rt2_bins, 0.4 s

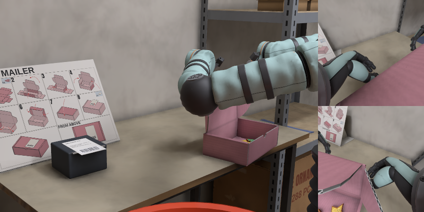R 577 -50 142, -13 52 -84, 99 4 -13, 12, tips 13 28 104, 18 52 105, 3 53 105. L 570 112 142, -9 -54 -84, -99 -4 13, 12, tips 13 -28 104, 18 -51 105, 3 -52 105. Base. Camera -323 1103 471, 72 -65 -25, -67 -74 1

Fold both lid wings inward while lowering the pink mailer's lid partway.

0 131 130 128 129 139 128 255 128 131 128 128 124 128 128 123 128 131 127 128 129 140 128 255 128 124 128 128 133 128 128 133 128 128 128 128
